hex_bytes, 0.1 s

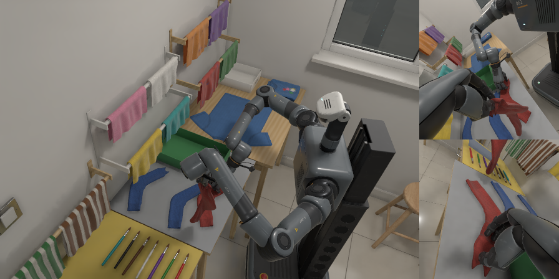R 150 1328 1072, 0 100 1, -84 1 -53, 34, tips 17 22 123, 26 72 125, 6 72 124, -15 72 121. L 50 1026 845, 0 100 0, -31 0 -95, 0, tips 19 -47 120, 25 -61 126, 6 -56 124, -13 -51 121. Base. Camera 1346, 5 68 73, 100 -7 0

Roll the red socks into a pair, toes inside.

80080080C800800800A47800800800800800800800800800800800800800800800800800800FFF800800800800800800800800800800800800800800800
